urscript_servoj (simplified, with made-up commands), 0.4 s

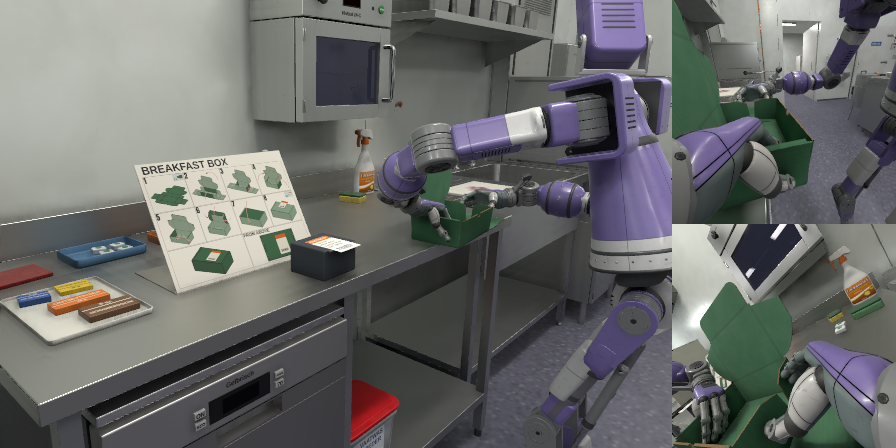R joints 13 32 -2 97 108 -50 -6, 434 -149 965, -2 95 -31, 99 7 14, 63, tips 15 8 124, 21 86 125, 4 86 126, -13 87 122. L joints 93 40 -109 78 -31 64 113, 383 91 932, -54 -18 -83, -8 98 -16, 4, tips 15 -33 125, 21 -53 125, 4 -52 125, -13 -51 122. Torso joints 503. Base. Camera -330 1393 1344, 64 -73 -26, -75 -66 1
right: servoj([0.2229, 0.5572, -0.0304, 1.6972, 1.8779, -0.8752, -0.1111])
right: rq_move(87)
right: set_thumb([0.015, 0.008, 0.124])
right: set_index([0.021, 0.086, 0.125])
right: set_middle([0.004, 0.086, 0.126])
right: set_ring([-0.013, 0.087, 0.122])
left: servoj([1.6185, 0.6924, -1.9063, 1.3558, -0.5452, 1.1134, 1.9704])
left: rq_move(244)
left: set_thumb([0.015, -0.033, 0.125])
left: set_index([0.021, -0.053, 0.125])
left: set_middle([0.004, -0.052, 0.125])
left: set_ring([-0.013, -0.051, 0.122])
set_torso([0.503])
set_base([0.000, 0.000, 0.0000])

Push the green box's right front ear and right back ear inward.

right: servoj([0.2388, 0.5135, -0.1209, 1.7653, 1.7644, -0.7786, -0.0273])
right: rq_move(52)
right: set_thumb([0.015, 0.000, 0.125])
right: set_index([0.021, 0.093, 0.125])
right: set_middle([0.004, 0.091, 0.126])
right: set_ring([-0.013, 0.092, 0.122])
left: servoj([1.5992, 0.6835, -1.9050, 1.3251, -0.5257, 1.1351, 1.9699])
left: rq_move(255)
left: set_thumb([0.016, -0.054, 0.118])
left: set_index([0.020, -0.046, 0.122])
left: set_middle([0.004, -0.047, 0.122])
left: set_ring([-0.012, -0.048, 0.120])
